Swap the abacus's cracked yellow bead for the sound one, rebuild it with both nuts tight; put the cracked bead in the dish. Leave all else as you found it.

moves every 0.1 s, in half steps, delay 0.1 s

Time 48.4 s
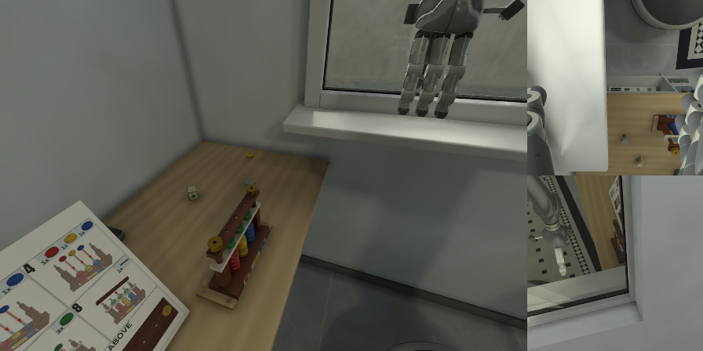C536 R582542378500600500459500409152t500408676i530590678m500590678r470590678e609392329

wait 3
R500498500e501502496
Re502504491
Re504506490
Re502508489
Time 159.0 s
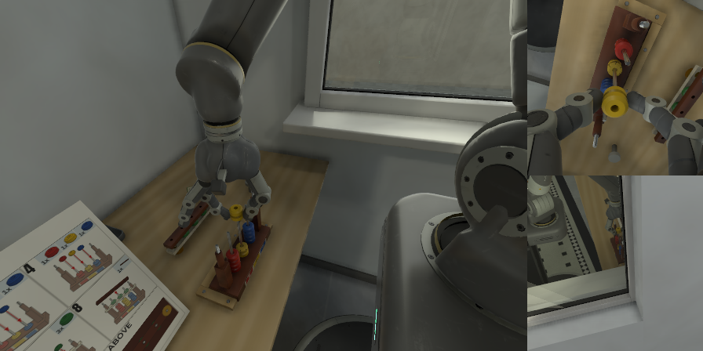C536 R482587339500600500400499507024t500475676i530601673m500522678r470609669e549445328

R500498500
hold
hold
R505500510
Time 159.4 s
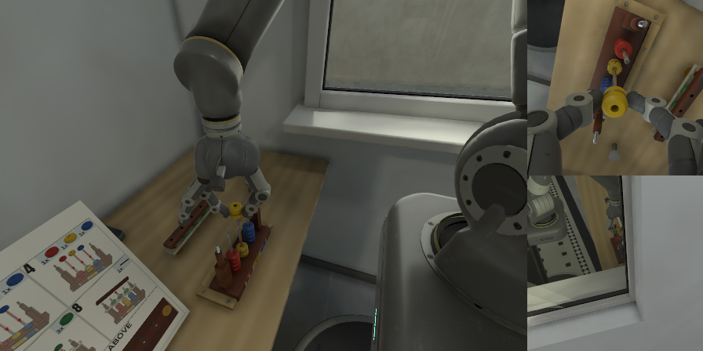C536 R482586339500600500400500507024t500475676i530600673m500522678r470609669e549445328

R510500525
R515500540
R520502547
R515506535
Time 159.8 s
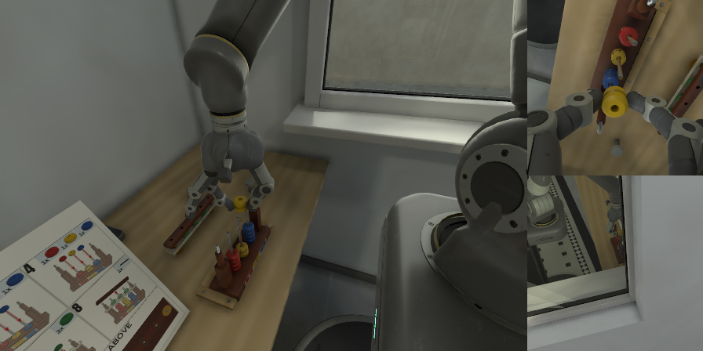C536 R485587347500600500400500507024t500475676i530600673m500522678r470609669e552446330

R507512519
R502514507
R500514500
R501518499
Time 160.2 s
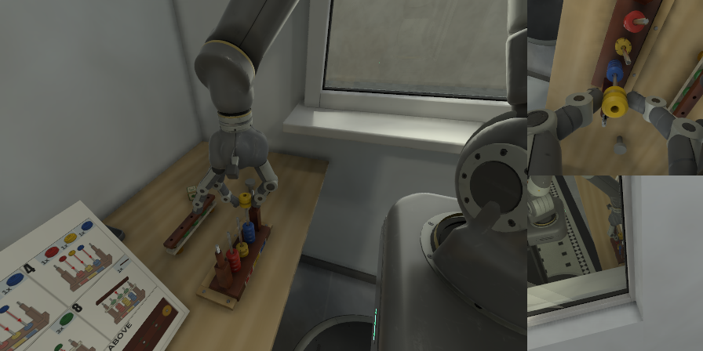C536 R486590349500600500400500507024t500475676i530600673m500522678r470609669e551447333

R500524500
R500530500
R500534500
R500542500e480522531
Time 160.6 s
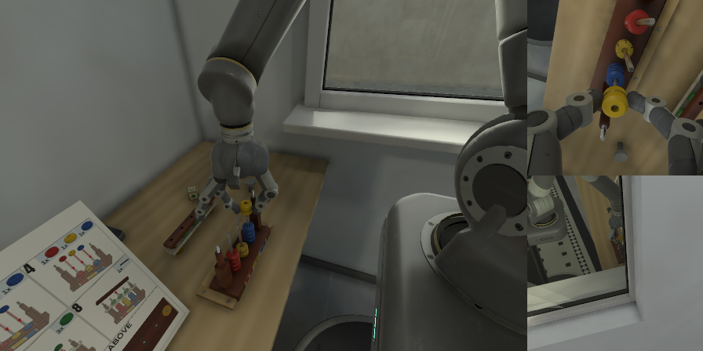C536 R486597349500600500400500507024t500475676i530600673m500522678r470609669e548450337

R500548500
R500540500
R500526500
R500512500
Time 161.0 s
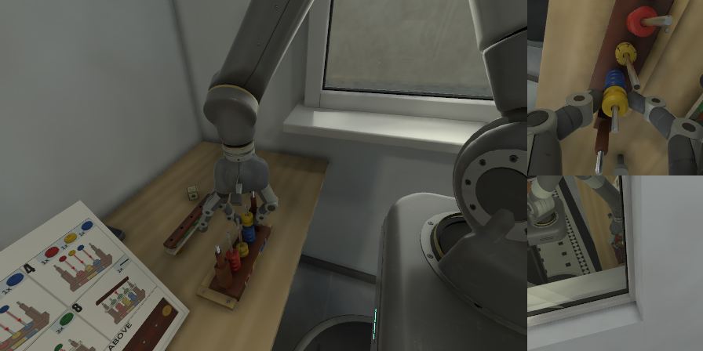C536 R486605349500600500400500507024t500475676i530600673m500522678r470609669e543455343

hold
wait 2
Rt500503499m500496499r500501499
R500498500t500501500m500499500r500501500
R500496500t500498500m500501500
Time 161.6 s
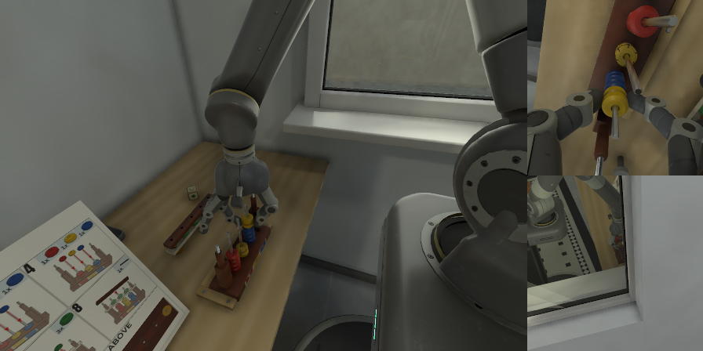C536 R486605349500600500400500507024t500475676i530600673m500522678r470608670e543455343

R500498500t500497500m500503500r500501499
R497504492t500496500m500504500
R492512482t500493500i500507496m500507500r500504497
R487520467i500514492r500510493
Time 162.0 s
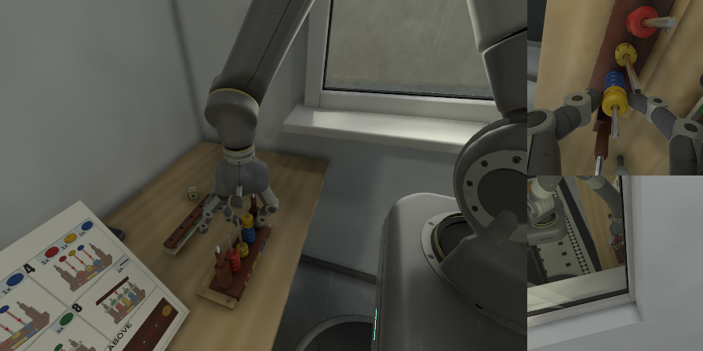C536 R486605348500600500400500507031t500472676i530600673m500526678r470609669e541455342

R483524456i500518488m500504500r500512491
R485528460i500515489r500510492
R490532475t500499500i500510492r500506495
R497530489i500506495r500503497
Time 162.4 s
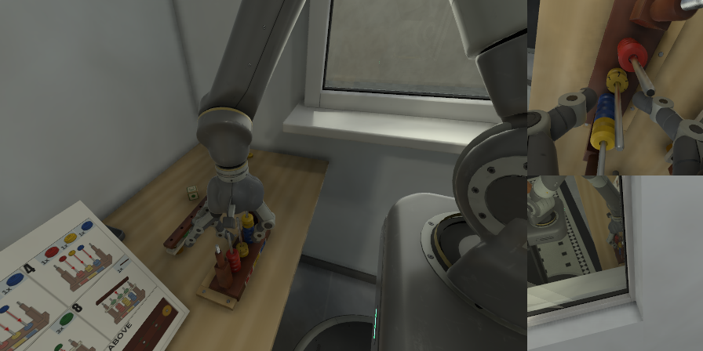C536 R482612340500600500400500507041t500467676i530621660m500531678r470622659e532458342

R498524496i500504497r500502498
R501512499500500500500r500502498
Rr500504496
hold
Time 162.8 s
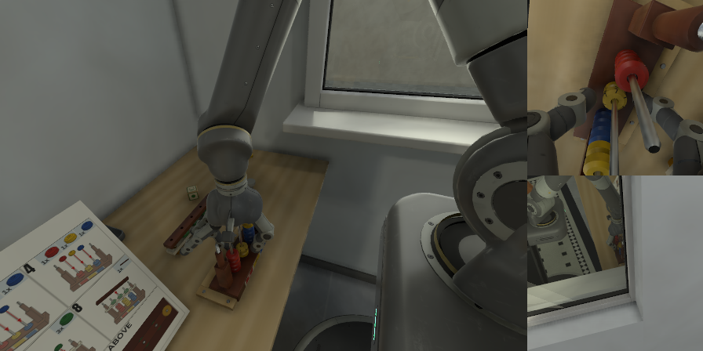C536 R482615339500600500400500507041t500467676i530625657m500531678r470622660e530459343

R500500500
Rt500504500m500495500r500503497
Rt500512500m500487500
Rt500503499i500499501m500495499r500502498
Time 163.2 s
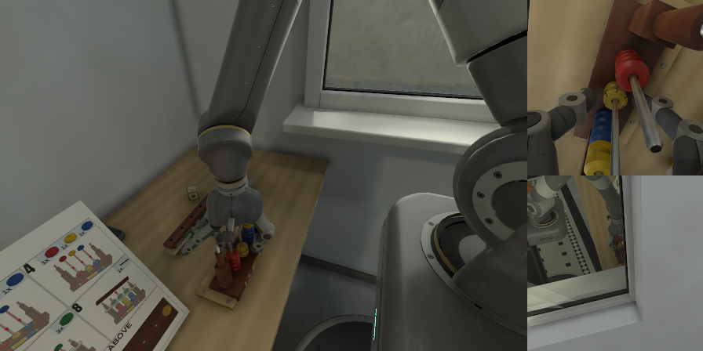C536 R482615339500600500400500507032t500471676i530625657m500526678r470621660e530459343

Rt500502500i500499500m500497500r500503497
Rt500501500i500500499m500498500
Rt500505499i500498501m500493498r500503498
Rt500506498i500496504m500491497r500499501
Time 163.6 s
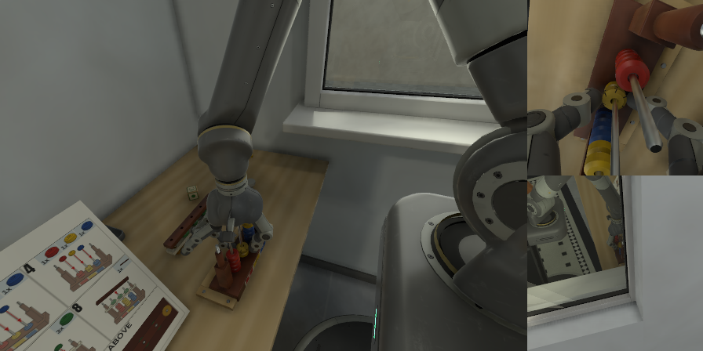C536 R482615339500600500400500507025t500474676i530623657m500522678r470621660e530459343

Rt500505499i500495504r500495504
R500498500i500492506m500493498r500492506
R500490500i500492506r500493505
R500478500i500493505r500493505
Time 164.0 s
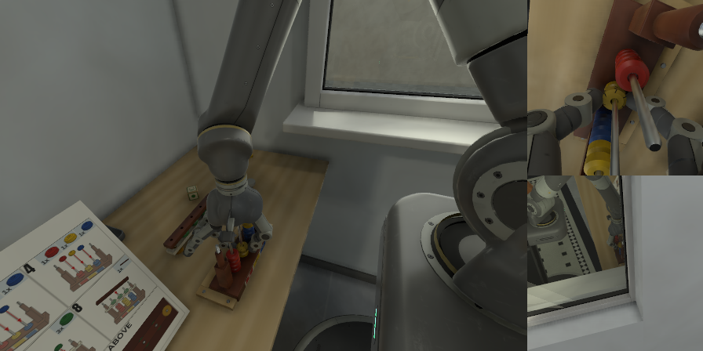C536 R482614339500600500400500507024t500474676i530615664m500521678r470614666e530459343

R500458500i500493505r500492505e535480491
R500442500i500492505r500493505e547472483
R499430501e551466470
R499426499i500493504r500496502e550464462
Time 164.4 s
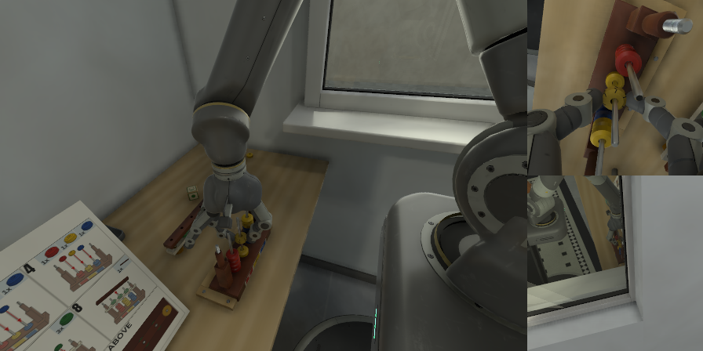C536 R482602339500600500400500507024t500474676i530607670m500521678r470607671e539453338

R500426500i500494503r500499500e547466459
R500432500
R500450500i500497502r500497501
R500470500
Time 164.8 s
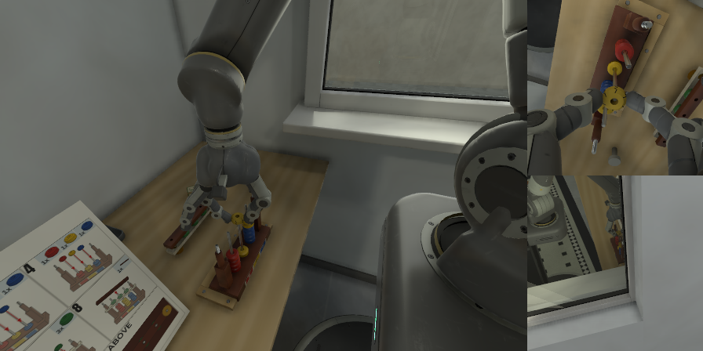C536 R482588339500600501400500507024t500474676i530601673m500521678r470604672e548446329

R499486501r500496502
hold
hold
hold
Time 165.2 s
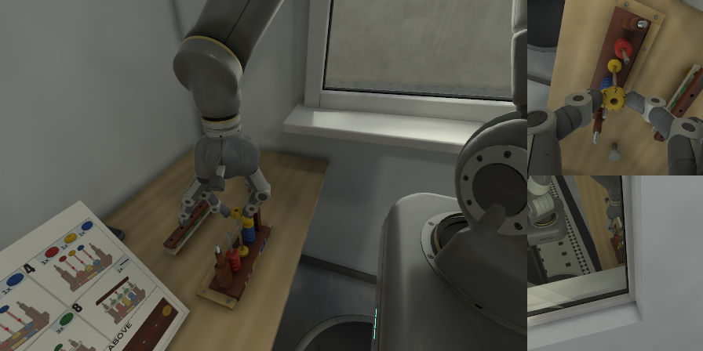C536 R482586339500600500400500507024t500474676i530600674m500521678r470600674e549445328

R495494503500496500500
R485486508500490500500
R464486519500480500500
R441488530503468500500
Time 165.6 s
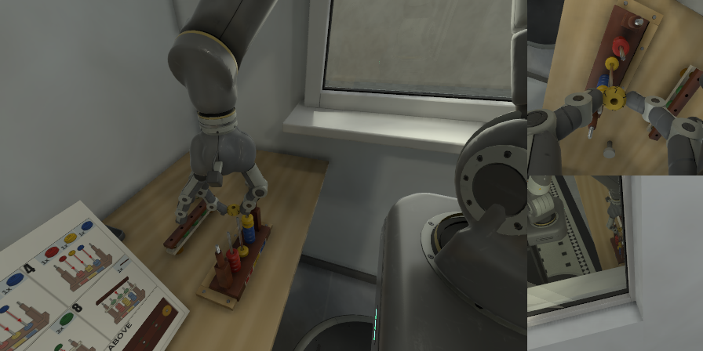C536 R478584341500600500400500499024t500474676i530600674m500521678r470600674e548446330

R420492541503460500500
R406494548503454500500e458548565
R403496548504452501500e452552562
R403498545503452503500
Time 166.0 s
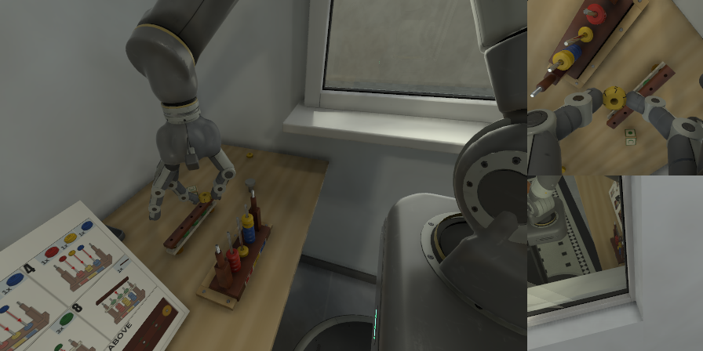C536 R459583351500600502406500466024t500474676i530600674m500521678r470600674e539456343

R399500538503452503500
R394502534503452503500
R389500524504450504500
R389498516504448504500
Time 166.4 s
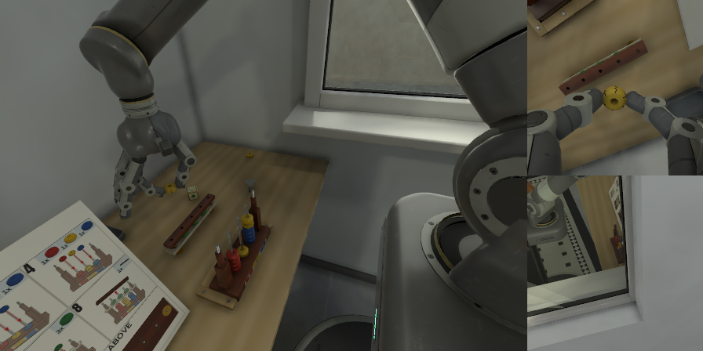C536 R436583358498600503425500433024t500474676i530600674m500521678r470600674e525468351

R388498505504448504500e431558511
R389500498502450504500
R392502489502452504500
R396504482503452505500
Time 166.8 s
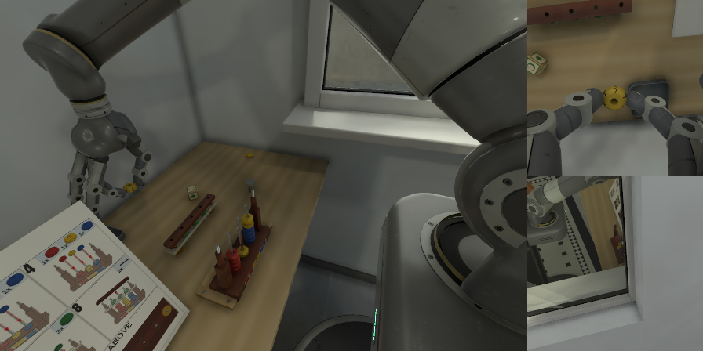C536 R412583358495600502456500410024t500474676i530600674m500521678r470600674e508482351

R397514477503450505500
R398530479502448504500
R411556482500448506500
R428574487502450507500
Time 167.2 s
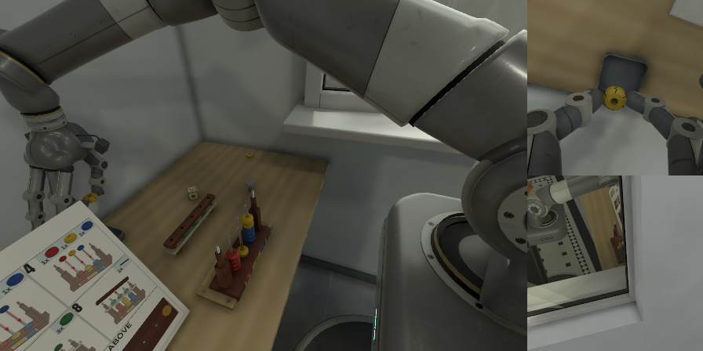C536 R390590354492600500494499400024t500474676i530600674m500521678r470600674e491498346

R456578493502460504500
R477572496502472504500e483558504
R493552499500482506500e496534513
R500530503500490503500e503516508
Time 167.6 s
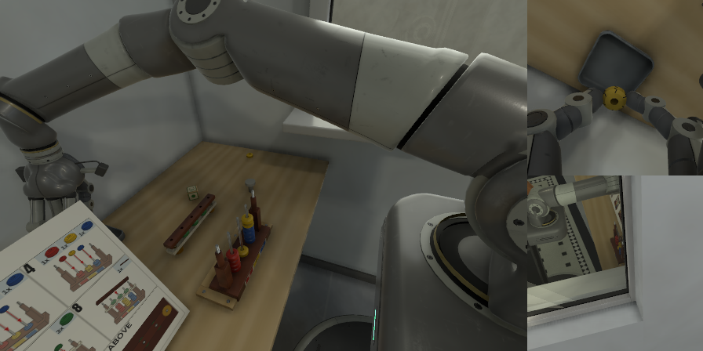C536 R383605352490600498518500402024t500474676i530600674m500521678r470600674e485511345

R500512500
hold
hold
hold
